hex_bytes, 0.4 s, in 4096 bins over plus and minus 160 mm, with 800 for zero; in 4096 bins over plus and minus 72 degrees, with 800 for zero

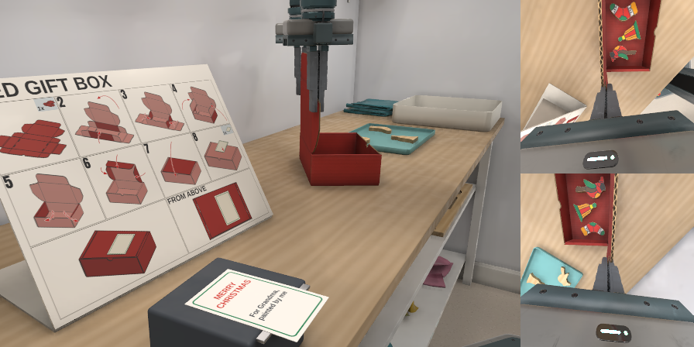R 107 135 1200, 2 100 1, -100 2 9, 2. L 114 135 926, 2 100 0, 99 -2 16, 2. Base. Camera 315, 0 29 96, 100 0 0

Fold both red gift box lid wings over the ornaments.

81B7548047F9802AAFFF38218B47FA804806562FFD800800800
